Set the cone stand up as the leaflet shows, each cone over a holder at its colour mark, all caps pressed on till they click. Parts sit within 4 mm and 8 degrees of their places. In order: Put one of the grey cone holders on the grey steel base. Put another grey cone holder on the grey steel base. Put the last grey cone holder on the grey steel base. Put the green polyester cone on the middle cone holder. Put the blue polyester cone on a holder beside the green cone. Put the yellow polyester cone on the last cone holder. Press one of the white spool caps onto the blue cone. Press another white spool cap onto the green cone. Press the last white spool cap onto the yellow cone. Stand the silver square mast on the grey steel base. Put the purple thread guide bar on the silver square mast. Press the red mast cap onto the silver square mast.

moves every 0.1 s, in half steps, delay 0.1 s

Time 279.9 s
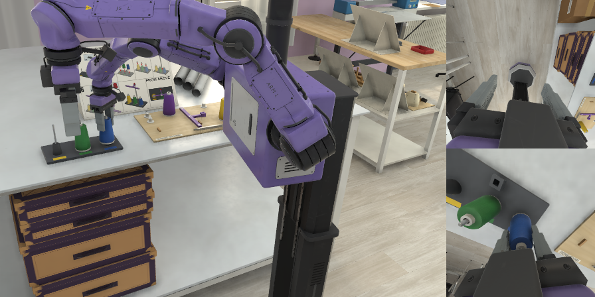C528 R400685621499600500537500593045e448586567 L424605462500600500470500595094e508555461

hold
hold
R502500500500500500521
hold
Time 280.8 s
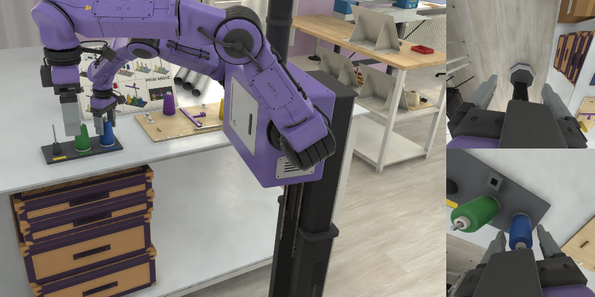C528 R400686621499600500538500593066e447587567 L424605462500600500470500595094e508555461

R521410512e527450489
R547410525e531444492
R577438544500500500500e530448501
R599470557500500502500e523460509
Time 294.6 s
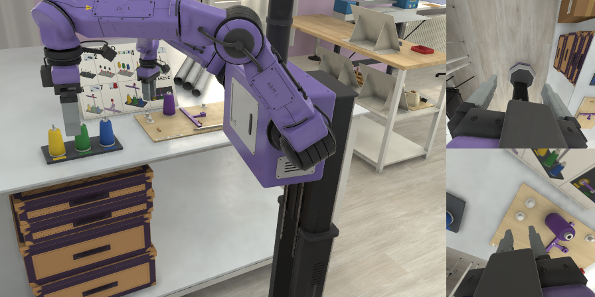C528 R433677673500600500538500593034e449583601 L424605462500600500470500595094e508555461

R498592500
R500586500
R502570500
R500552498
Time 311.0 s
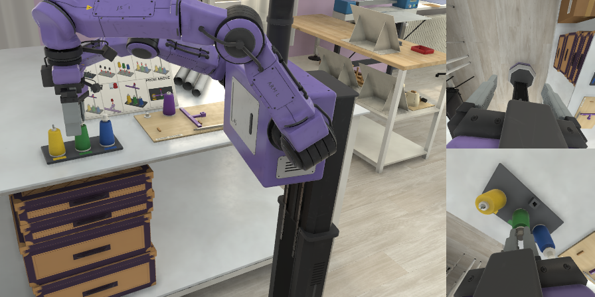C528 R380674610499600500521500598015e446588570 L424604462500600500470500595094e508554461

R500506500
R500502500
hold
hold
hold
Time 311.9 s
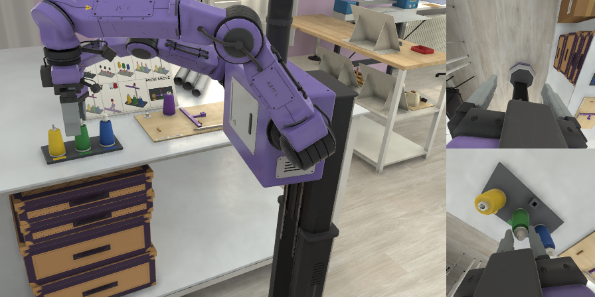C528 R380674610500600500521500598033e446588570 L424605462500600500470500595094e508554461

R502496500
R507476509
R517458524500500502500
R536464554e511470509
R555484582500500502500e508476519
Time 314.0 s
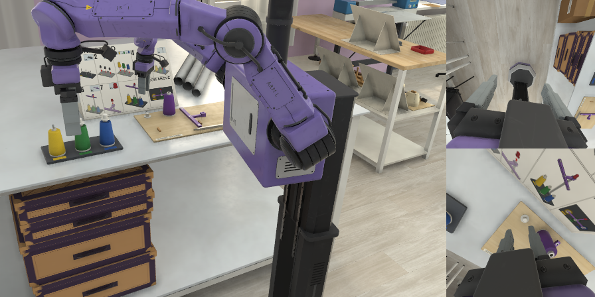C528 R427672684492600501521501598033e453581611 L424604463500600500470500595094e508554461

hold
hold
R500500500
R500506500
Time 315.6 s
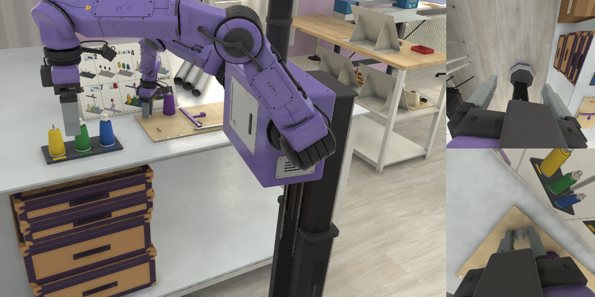C528 R428700686491600502520500598033e451596619 L424605463500600500470500595094e508554461

hold
hold
hold
hold
hold
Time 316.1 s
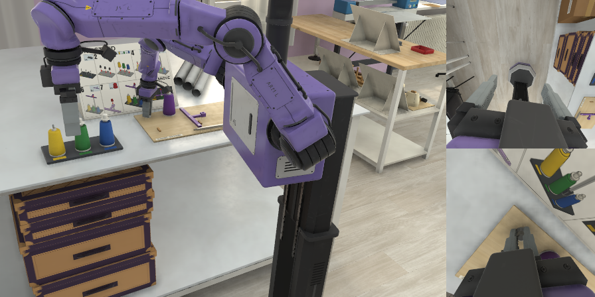C528 R428700686491600502520500598015e451596619 L424605462500600500470500595094e508554461

R495472491
R486446479
R460436452500498500500e486458445
R441446426500496500500e480464430
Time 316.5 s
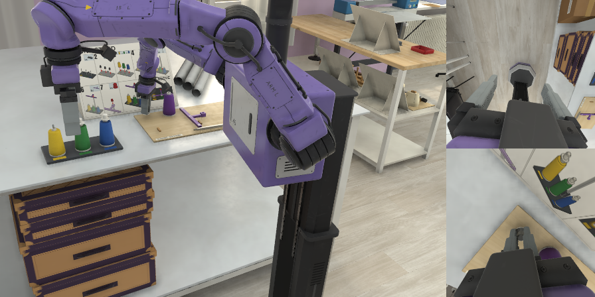C528 R426695684491600502520500598015e451593617 L424605463500600500470500595094e508554461

R427454408500494500500e479470420
R423458404500494500500
R421458404500494498500
R423458406498494498500
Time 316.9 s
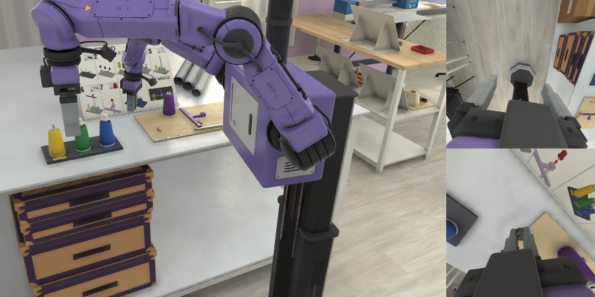C528 R413686667491600502517500599015e448587603 L424605462500600500470500595094e508555461

R423456406498494500500
R423456404498494500500e497486434
R423456404500494500500e497492434
R423458404500494500500e497496440
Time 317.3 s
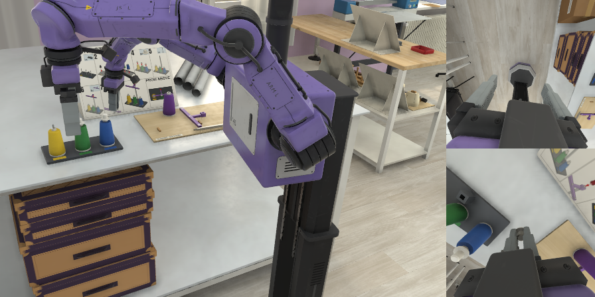C528 R400678650491600501513500599015e447583591 L424605463500600500470500595094e508555461

R423460404500494500500e500498448
R423460406500494500500e501500456
R423462406498494500500e500506462
R421468404498494500500
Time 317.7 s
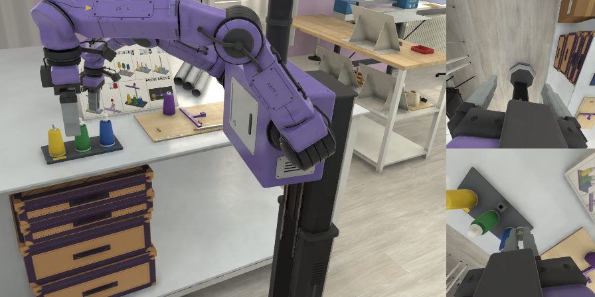C528 R386671632491600501510499600015e447582581 L424605462500600500470500595094e508555462

R418480400
R418492400500494500500
R418504400500494500500
R423510406500494500500
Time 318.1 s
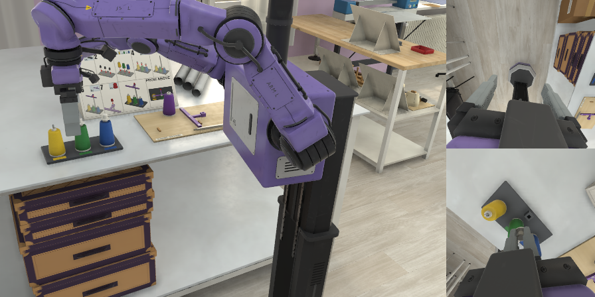C528 R371667614492600501506500600015e446586576 L424605462500600500470500595094e508554461

R437512423498496502500
R456510445
R476506468498498502500
R490502487
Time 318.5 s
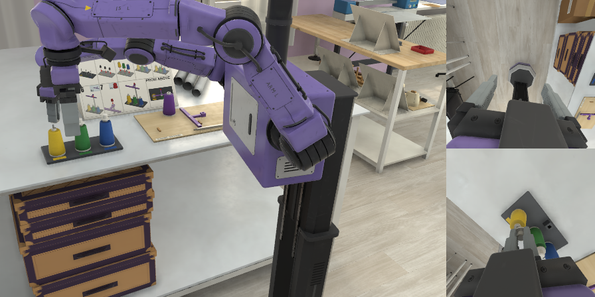C528 R361669601491600500504500600015e443594575 L424605462500600500470500595094e508554461

hold
hold
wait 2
R498504500
R498508500
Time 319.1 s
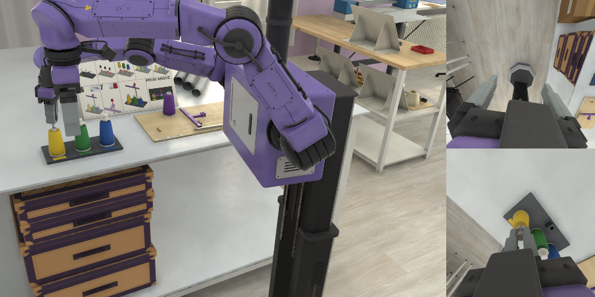C528 R360669600491600500504500600015e443595576 L424605462500600500470500595094e508555461

R500512500
R500514500
R500514500
R500514500e501510494
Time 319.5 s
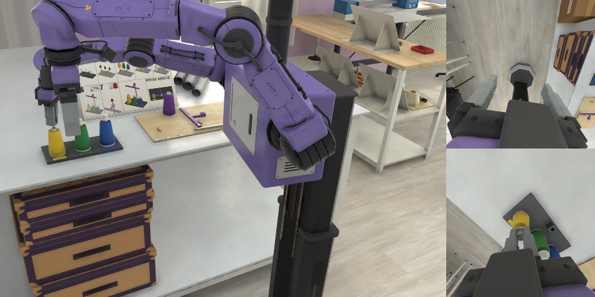C528 R360672600491600500504500600015e443596576 L424605462500600500470500595094e508555461

R500512500e499512492
R502512500e501508492
R500512500
R500514500
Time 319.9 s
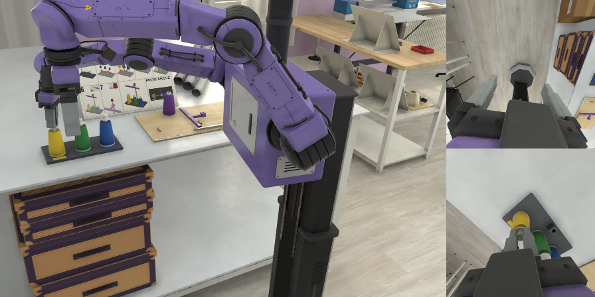C528 R360674600491600500504500600015e442598575 L424605462500600500470500595094e508554461

hold
R500510500500500500500
R500506500
R500502500
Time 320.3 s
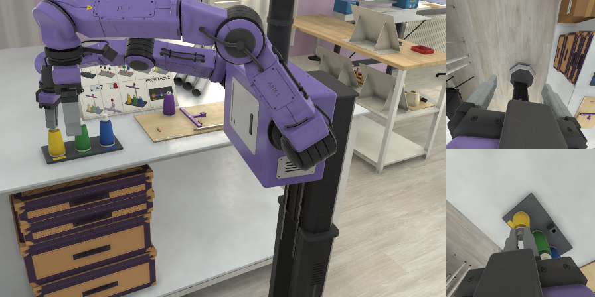C528 R360674600490600500503500600015e442599575 L424604462500600500470500595094e508554461

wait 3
R500504500
R500510500
R500514500
R500518500
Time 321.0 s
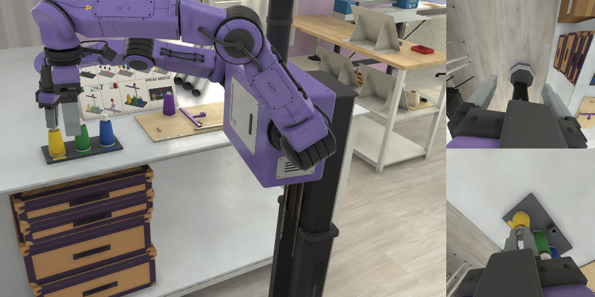C528 R360674600491600500503500600015e442598575 L424605462500600500470500595094e508554461

hold
hold
R500512502
R500506502
R500502502
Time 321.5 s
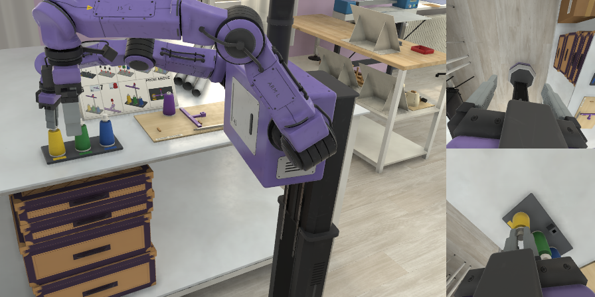C528 R360674600490600500503500600015e442599575 L424605462500600500470500595094e508554461

R500500502
hold
hold
R500500500500500500518
hold
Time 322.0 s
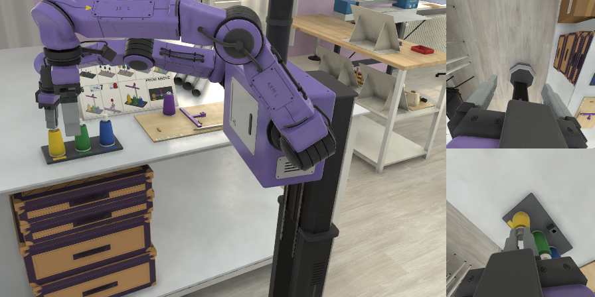C528 R360674600491600500503500600015e442598575 L424605462500600500470500595094e508555461

hold
hold
R504492502
R515468504
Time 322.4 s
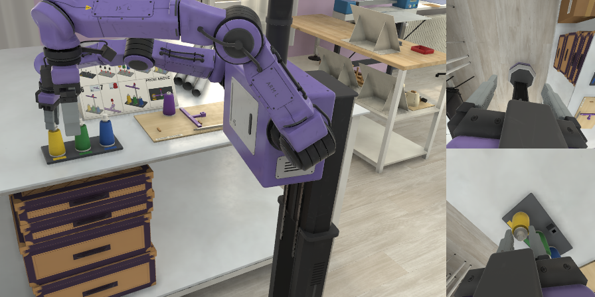C528 R360674600491600500503500600033e442598575 L424605462500600500470500595094e508554461

R534452514502498496500
R570454528501494492500
R601472543503490488500e530432466
R620482551502490486500e534434466
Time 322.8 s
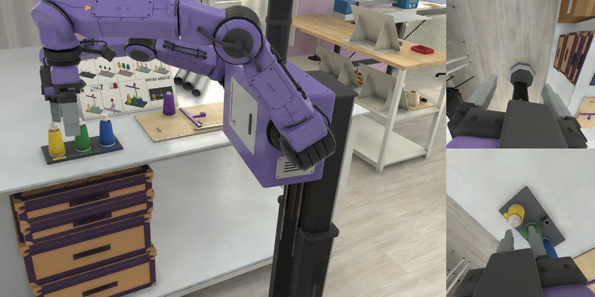C528 R367667603493600501501499600033e445591573 L424605462500600500470500595094e508555461

R625486554502490486500e533442470
R625488552502490484500
R625488552502488484500
R625488552504490483500e529460487
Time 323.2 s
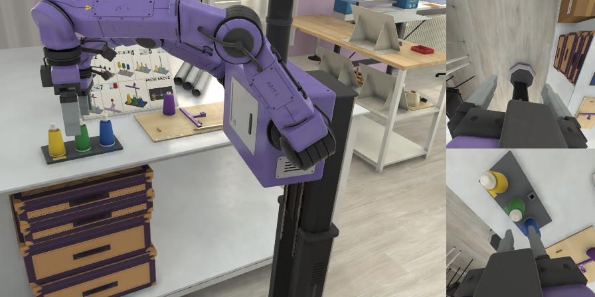C528 R389665613502600502495498600033e451579567 L424605462500600500470500595094e508554461

R625486554504490483500e527466487
R627486554504490483500e525470489
R625488554502488484497e522472496
R625494554502490484497e518478498
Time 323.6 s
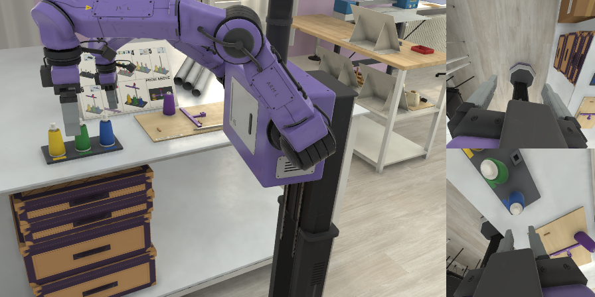C528 R412662623510599505488496599033e457572565 L424605462500600500470500595094e508554461

R625500554502490484500e512484501
R625510554502490484500e507490505
R623518553504488483500e501496510
R621530553504488483500e492504517
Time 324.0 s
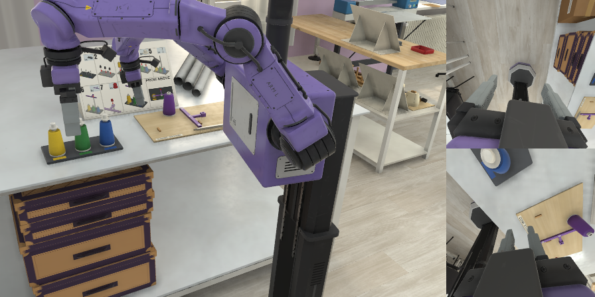C528 R434663633519598507481497598030e459568565 L424605462500600500470500595094e508554461

R619538553504490483500e484510522
R618546551502490484500e479516530
R616548551504490483500e476518539
R614550552504488485500e475520545
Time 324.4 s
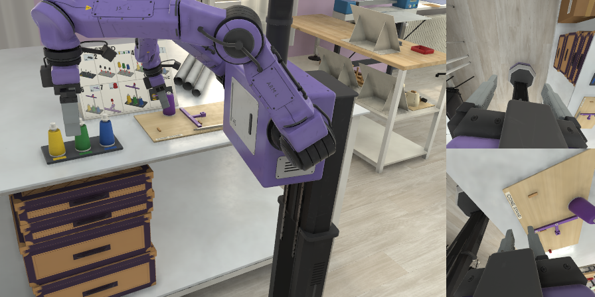C528 R455670643528596510474497597030e457569569 L424605462500600500470500595094e508554461

R616548551504488485500e474524553
R616548551504490485500e475526563
R616548551504490485500e478528573
R616548551504490485500e481530581
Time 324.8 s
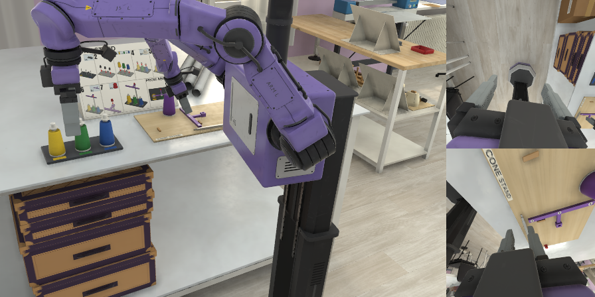C528 R476679652535593514467498595030e453573579 L424605462500600500470500595094e508554461

R614548552504488485500
R614548552504488485500
R606544549504490485500
R587536539503492488500
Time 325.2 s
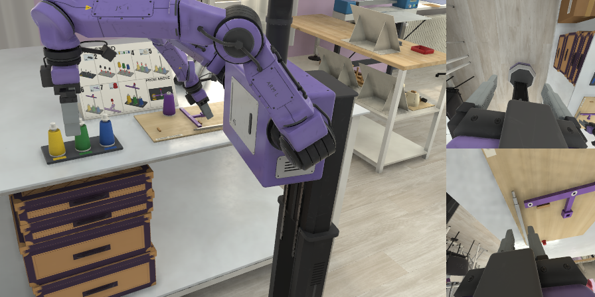C528 R496688661542589518461499592030e450578595 L424605462500600500470500595094e508554461

R561524527503494492500
R534512514
R515504506
hold
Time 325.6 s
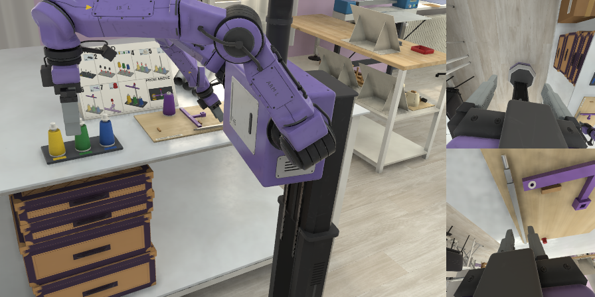C528 R506692666545587521458500591030e452581607 L424605463500600500470500595094e508554461

hold
hold
R513480507
R530466515
R562478529e531484545
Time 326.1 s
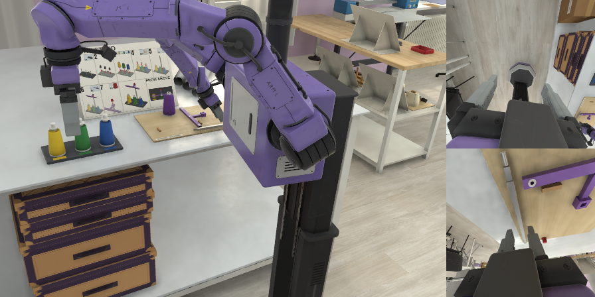C528 R507691667545587521458500591030e452581608 L424605462500600500470500595094e508554461

R587508539500502500500
R587524541
R570524532500502498500
R538514518
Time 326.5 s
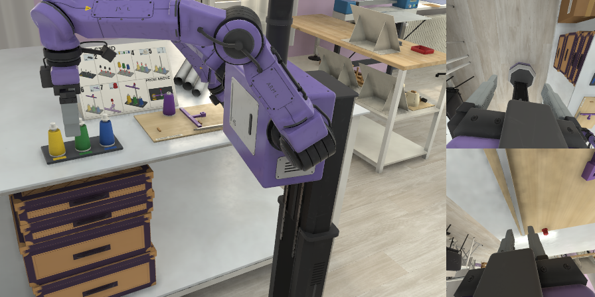C528 R520690673545587520459500591030e459579620 L424605462500600500470500595094e508554461

hold
R502498500
R500498498
hold
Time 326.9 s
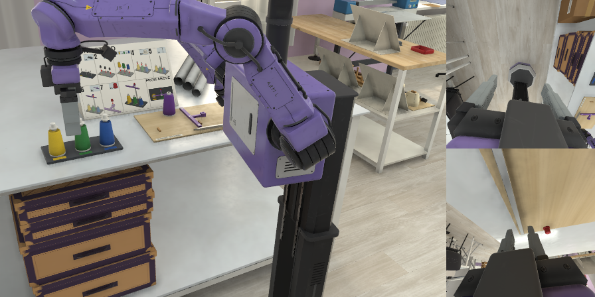C528 R524692675546587520459500591030e462580625 L424605462500600500470500595094e508554461

R498502500
R479504492
R456506483
R437508473
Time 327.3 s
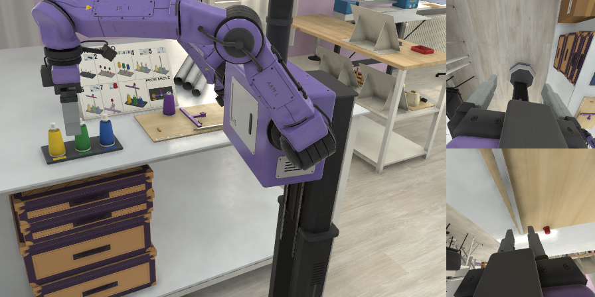C528 R524692675546587520459500591030e462580624 L424604463500600500470500595094e508554461

R428510468
R426516466
R434522469498502502500
R456530481
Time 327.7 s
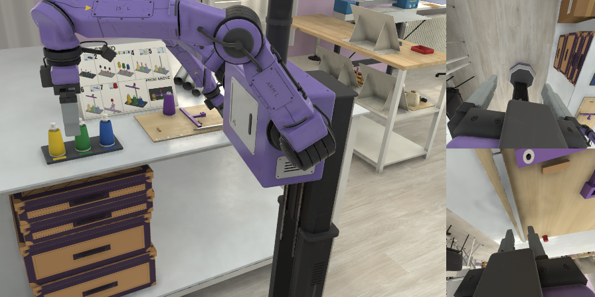C528 R511694669546586521459500591030e454583614 L424605462500600500470500595094e508554461

R479532490
R494524499
hold
hold
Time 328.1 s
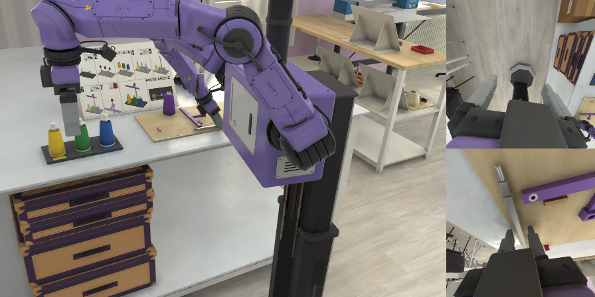C528 R506699667546587520460500592030e451587612 L424605462500600500470500595094e508554461

R500498498500500500470
hold
R500500500
hold
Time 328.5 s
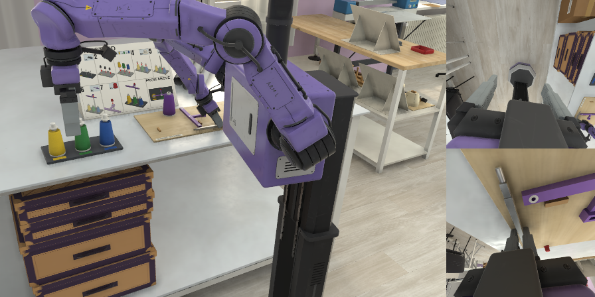C528 R506699666546587520460500592010e451587612 L424605462500600500470500595094e508554461

hold
hold
R498466500e500482478
R492434497498498504500e503458457
R460416486495498513500e514430442
